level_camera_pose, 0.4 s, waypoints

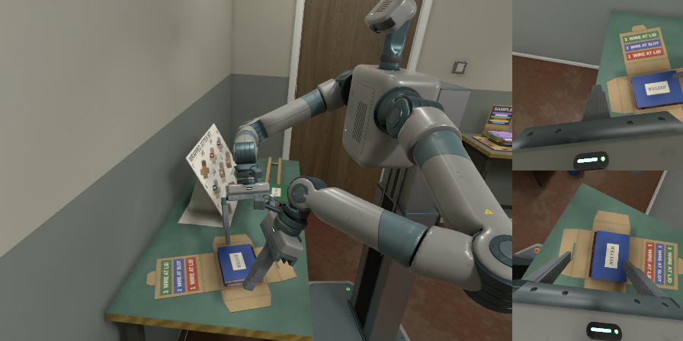R 12 587 785, 11 89 -44, -97 0 -24, 128. L 12 546 557, -44 89 -10, -23 0 97, 0. Base. Camera 670, 2 42 91, 100 -5 0
R503647446511589456403500476128 L503637389456589490477500597000 B500500500

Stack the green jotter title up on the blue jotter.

R522639458543571443418504443128
